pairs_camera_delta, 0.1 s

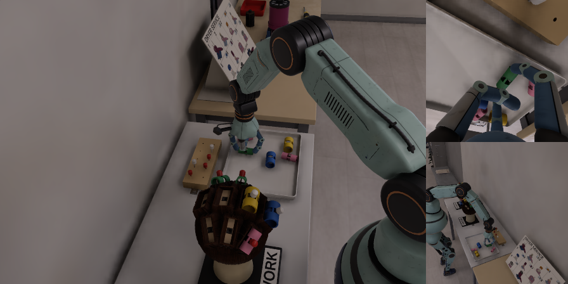R 106 33 1288, 6 75 66, 28 -65 71, 51, tips 0 29 101, 31 18 147, -32 18 147. Base. Camera 867, -5 -75 -65

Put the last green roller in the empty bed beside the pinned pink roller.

position x=+1 y=+1 z=-1 grip=-1 thumb thumb_x=+0 thumb_y=+0 thumb_z=+1 index index_x=-3 index_y=+1 index_z=-1 middle middle_x=+0 middle_y=+2 middle_z=-1 | base forward=+0 left=+0 turn_left=+0.0
